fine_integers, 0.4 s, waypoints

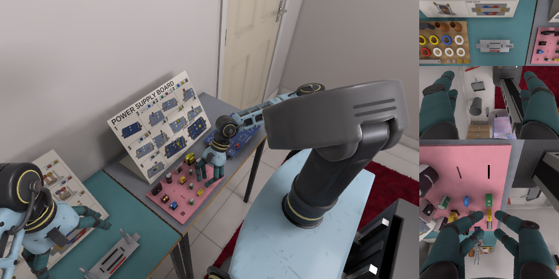R 369 -138 70, -1 51 -86, -100 -1 0, 17, tips 18 -17 131, 19 17 131, -19 17 131, -19 -17 131. L 384 282 319, 0 0 -100, 0 -100 0, 112, tips 19 66 131, 19 -66 131, -19 -66 131, -19 66 131. Base. Camera 70 247 814, 41 -55 -73, -79 -61 2
36875,-13771,6964,-19260,19106,5342,1730,1802,-1656,13130,1857,1694,13120,-1857,1670,13133,-1857,-1686,13139,38352,28176,31882,31404,5,-25,11170,1856,6610,13104,1857,-6607,13104,-1857,-6608,13104,-1857,6612,13102,0,0,0

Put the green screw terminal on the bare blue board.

36878,-13725,3970,-19336,19022,5375,1746,1804,-1641,13124,1857,1701,13114,-1857,1675,13128,-1857,-1695,13135,38348,28171,31888,31396,7,-22,11170,1856,6611,13104,1857,-6607,13104,-1857,-6608,13104,-1857,6614,13101,7,-14,-2
